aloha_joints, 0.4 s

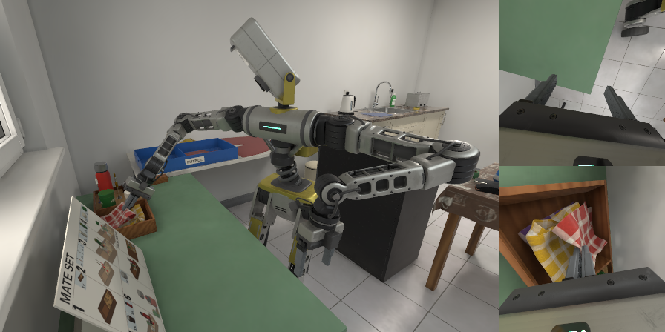R joints 53 79 -81 102 -146 41 -19, 478 -463 84, 61 -21 -77, 72 -25 64, 3. L joints 81 78 -96 127 75 -72 -59, 351 296 137, 13 -5 -99, -93 33 -14, 90. Torso joints 423. Base. Camera 833 481 592, -73 -59 -35, -63 78 -1
[1.412, 1.368, -1.679, 2.221, 1.314, -1.261, -1.022, 0.81, 0.921, 1.385, -1.422, 1.778, -2.544, 0.722, -0.325, 0.02, 0.423, 0.000, 0.000, 0.000]

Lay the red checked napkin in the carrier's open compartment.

[1.412, 1.368, -1.679, 2.221, 1.314, -1.261, -1.022, 0.81, 0.899, 1.394, -1.435, 1.797, -2.515, 0.728, -0.331, 0.04, 0.423, 0.000, 0.000, 0.000]
